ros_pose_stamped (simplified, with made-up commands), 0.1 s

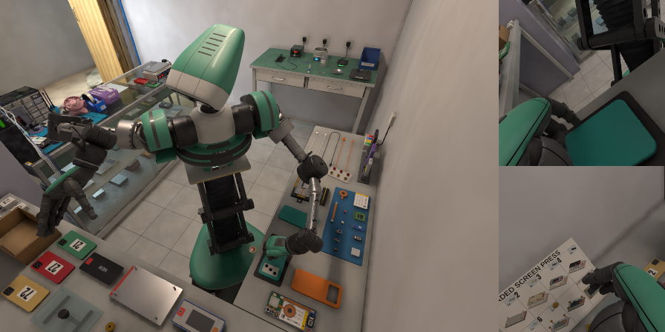R 382 -433 408, 84 2 -55, -9 -98 -17, 96, tips 15 -12 123, 21 106 124, 4 106 125, -13 107 122, -28 104 102. L 450 97 22, 1 2 -100, 71 70 2, 53, tips 15 -2 124, 14 -95 125, 6 -45 63, -10 -43 56, -22 -42 51. Base. Camera 849 -143 893, -69 24 -68, 35 94 -2
right_pose: {position: {x: 0.3825, y: -0.4331, z: 0.4078}, orientation: {x: -0.875, y: 0.080, z: -0.474, w: 0.054}}
right_gripper: {position: 0.0960}
right_thumb: {thumb_x: 0.0149, thumb_y: -0.0120, thumb_z: 0.1231}
right_index: {index_x: 0.0211, index_y: 0.1057, index_z: 0.1242}
right_middle: {middle_x: 0.0039, middle_y: 0.1063, middle_z: 0.1253}
right_ring: {ring_x: -0.0125, ring_y: 0.1067, ring_z: 0.1216}
right_little: {little_x: -0.0282, little_y: 0.1044, little_z: 0.1022}
left_pose: {position: {x: 0.4505, y: 0.0971, z: 0.0224}, orientation: {x: -0.386, y: -0.922, z: -0.011, w: 0.001}}
left_gripper: {position: 0.0530}
left_thumb: {thumb_x: 0.0153, thumb_y: -0.0022, thumb_z: 0.1240}
left_index: {index_x: 0.0143, index_y: -0.0950, index_z: 0.1250}
left_middle: {middle_x: 0.0063, middle_y: -0.0454, middle_z: 0.0626}
left_ring: {ring_x: -0.0103, ring_y: -0.0428, ring_z: 0.0560}
left_little: {little_x: -0.0220, little_y: -0.0416, little_z: 0.0507}
base: {forward: 0.0000, left: 0.0000, turn_left: 0.000}

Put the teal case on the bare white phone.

right_pose: {position: {x: 0.3823, y: -0.4328, z: 0.4080}, orientation: {x: -0.875, y: 0.080, z: -0.474, w: 0.054}}
left_pose: {position: {x: 0.4502, y: 0.0975, z: 0.0301}, orientation: {x: -0.386, y: -0.923, z: 0.004, w: 0.000}}
left_gripper: {position: 0.0609}
left_thumb: {thumb_x: 0.0153, thumb_y: 0.0058, thumb_z: 0.1240}
left_index: {index_x: 0.0153, index_y: -0.1020, index_z: 0.1250}
left_middle: {middle_x: 0.0063, middle_y: -0.0444, middle_z: 0.0666}
left_ring: {ring_x: -0.0103, ring_y: -0.0418, ring_z: 0.0580}
left_little: {little_x: -0.0220, little_y: -0.0406, little_z: 0.0537}
base: {forward: 0.0000, left: -0.0002, turn_left: 0.000}
